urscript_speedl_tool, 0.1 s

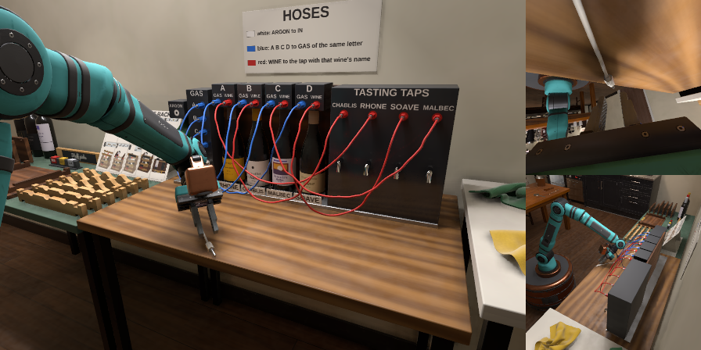R -143 376 712, 30 64 -71, 92 0 39, 25. Camera 427, -1 32 95, 100 3 0

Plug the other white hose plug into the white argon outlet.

speedl(in_tool([0.054, -0.005, 0.053, 0.00, 0.04, -0.06]), a=5)
rq_move(198)
